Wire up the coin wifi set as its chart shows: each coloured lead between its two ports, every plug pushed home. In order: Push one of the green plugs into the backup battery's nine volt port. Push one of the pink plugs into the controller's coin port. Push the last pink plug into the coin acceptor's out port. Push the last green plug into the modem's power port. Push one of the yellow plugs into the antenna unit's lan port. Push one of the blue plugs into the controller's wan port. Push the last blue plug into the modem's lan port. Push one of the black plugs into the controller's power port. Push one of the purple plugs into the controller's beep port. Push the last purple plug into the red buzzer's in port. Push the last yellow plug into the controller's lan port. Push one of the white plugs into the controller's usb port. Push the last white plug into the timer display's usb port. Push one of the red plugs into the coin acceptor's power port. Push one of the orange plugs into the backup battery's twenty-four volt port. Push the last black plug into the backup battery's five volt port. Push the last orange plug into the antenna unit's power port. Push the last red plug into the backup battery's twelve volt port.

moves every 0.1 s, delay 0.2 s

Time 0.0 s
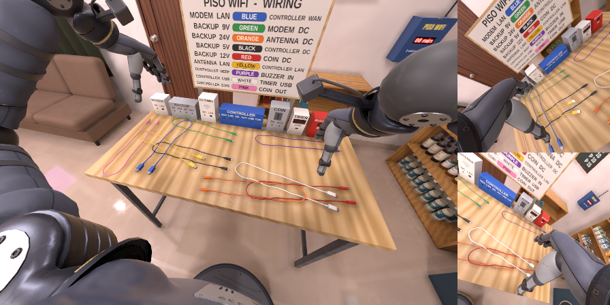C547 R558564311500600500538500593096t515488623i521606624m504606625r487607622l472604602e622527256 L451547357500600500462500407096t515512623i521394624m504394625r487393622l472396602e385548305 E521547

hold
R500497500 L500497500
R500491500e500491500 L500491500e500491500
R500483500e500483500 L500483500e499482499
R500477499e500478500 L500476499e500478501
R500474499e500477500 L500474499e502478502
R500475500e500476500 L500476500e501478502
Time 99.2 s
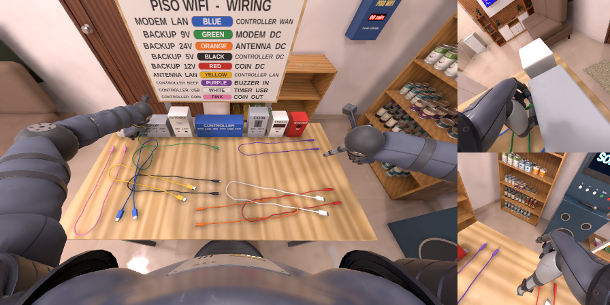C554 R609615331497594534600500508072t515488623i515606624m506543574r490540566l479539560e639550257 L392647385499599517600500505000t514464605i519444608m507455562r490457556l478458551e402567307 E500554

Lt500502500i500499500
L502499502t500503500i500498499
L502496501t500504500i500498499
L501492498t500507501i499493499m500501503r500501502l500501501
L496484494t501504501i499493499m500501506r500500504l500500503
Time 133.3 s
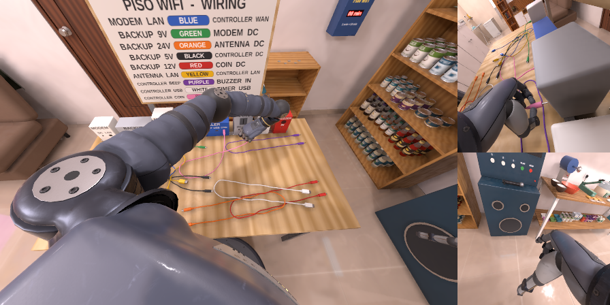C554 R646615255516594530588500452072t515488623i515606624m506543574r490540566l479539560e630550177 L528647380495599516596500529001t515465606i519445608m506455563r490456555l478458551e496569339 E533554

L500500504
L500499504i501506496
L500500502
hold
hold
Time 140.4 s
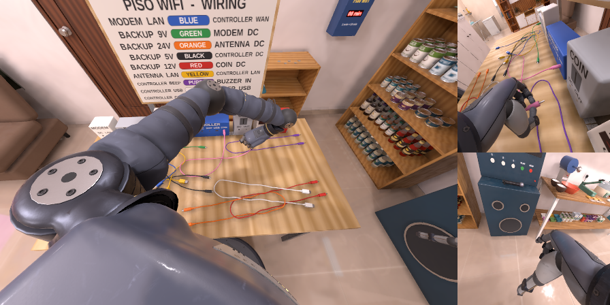C554 R646615255516594530588500452072t515488623i515606624m506543574r490540566l479539560e629550177 L528643368492596527596500529000t515465605i518444608m506455563r490457556l478458551e490564343 E533554

L508500494499510500500
L511500492499514500500
L513500491499517500500
L513500491499518500500
L514500491498518499500
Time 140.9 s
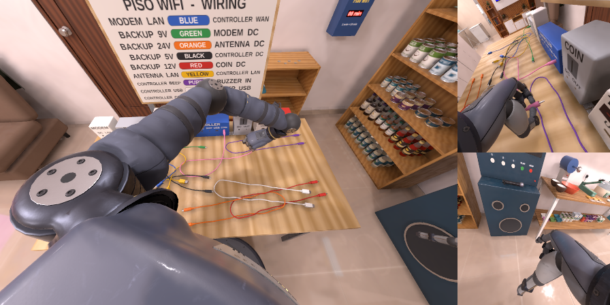C554 R646615255516594530588500452072t515488623i515606624m506543574r490540566l479539560e629550177 L533643364497596527600500509000t515465605i518444608m506455563r490457556l478458551e491563343 E533554

L514501491498518499500
L513501490499518500500
L513501490499519501500
L514500490499519500500
L514500491499518500500t501495498i501506497
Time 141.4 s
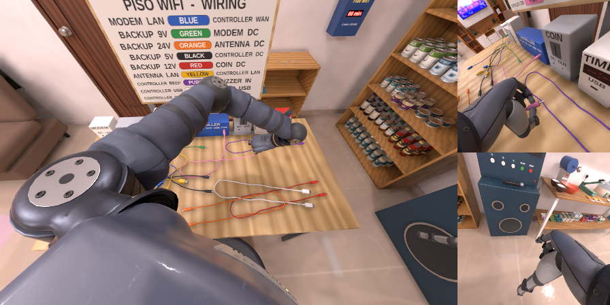C554 R646615255516594530588500452072t515488623i515606624m506543574r490540566l479539560e630550177 L541644359506597524597500475000t515465605i518444608m506455563r490457556l478458551e494561342 E533554

L514500491499518500500
L514501491498518501500
L514501491499518501500
L514501491499518500500
L514500491499518500500
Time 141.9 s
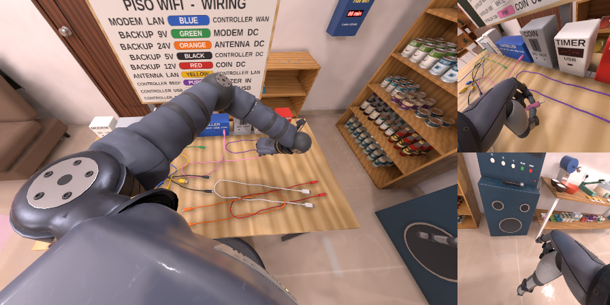C554 R646615255516594530588500452072t515488623i515606624m506543574r490540566l479539560e630550177 L548644354512598518585500447000t514465605i518444608m506455563r490457556l478458551e496559341 E533554

L514500491499518501500
L514501490499519501500e502502499
L514501490499519501500e499508500
L514501491499518501500e499505500
L514500492499518501500e500500500
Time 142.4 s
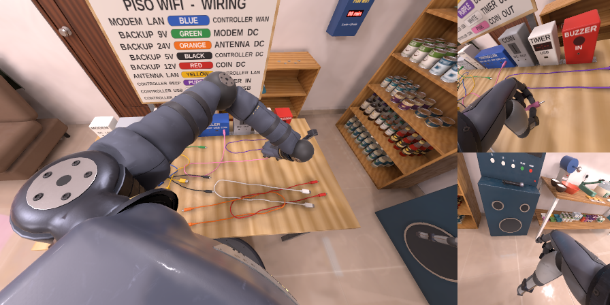C554 R646615255516594530588500452072t515488623i515606624m506543574r490540566l479539560e629550177 L556645348516598511559500419000t514465605i518444608m506455563r490457556l478458551e497559341 E533554

L514501491499518501500e499503500
L514502491500517501500e498507500
L511507493500514500500e500508499
L508514495500511500500e501510498
L504520497500506500500e504513496
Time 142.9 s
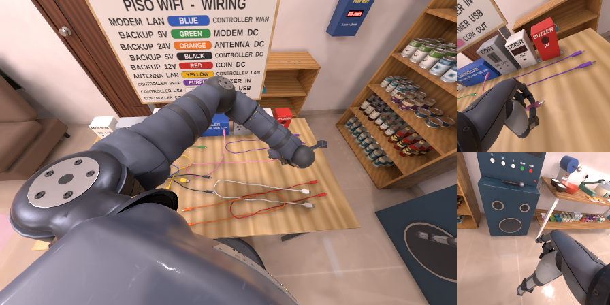C554 R646615255516594530588500452072t515488623i515606624m506543574r490540566l479539560e630550177 L563646344516599506534500406000t514465605i518444608m506455562r490457556l478458551e497560340 E533554

L502523498e505513495
L500520500e503511496
L500514501
L500506500
hold
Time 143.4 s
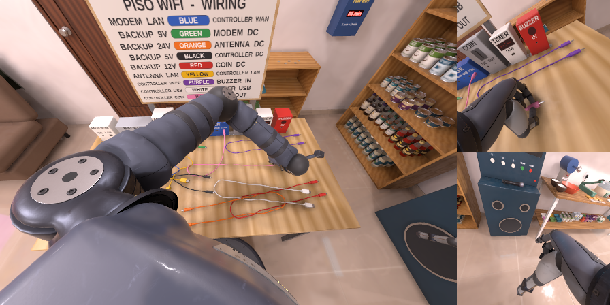C554 R646615255516594530588500452072t515488623i515606624m506543574r490540566l479539560e629550177 L564656343516599504527500404000t514465605i518444608m506455563r490457556l478458551e498566339 E533554

Lt501494497i501507497
Lt501495498i501505498
hold
Lt502495498
Lt501496498i501504498
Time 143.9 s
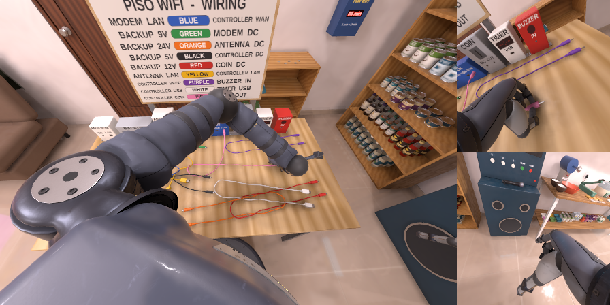C554 R646615255516594530588500452072t515488623i515606624m506543574r490540566l479539560e630550177 L564656343517598505527500404000t514465605i519444609m506455563r490457556l478458551e499567338 E533554

L500501500t500499499i500502499
Lt500501500i500499500
Lt500503500i500498500
Lt500504502i500497500
Lt500505502i499496500
Lt501506501i499492499m500501505r500502504l501502503
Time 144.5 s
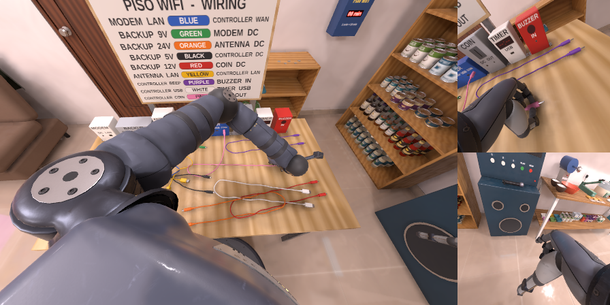C554 R646615255516594530588500452072t515488623i515606624m506543574r490540566l479539560e630550177 L564656343517598505527500404002t514466605i519442609m506455562r490457556l478458551e499567338 E533554

Lt503505501i499492499m500501506r500501503l500501503
Lt503504500i499496500m500500506r500502507l500501504
Lt503501499m500500506r500501504
Li500501500m500500505r500500504l501502504
Lt500498500m500501504r500500502
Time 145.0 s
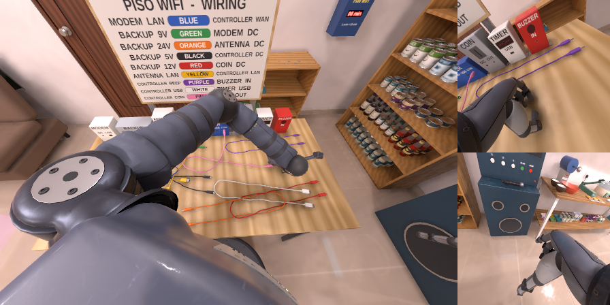C554 R646615255516594530588500452072t515488623i515606624m506543574r490540566l479539560e630550177 L564657343517599504527500404013t516473607i517433608m506456568r490458560l478459554e499567338 E533554

Lm500500502r500500502l501501503
Lr500500502
Lr500500502
Lr500501501
hold
L499499500
L500494500
L499487500
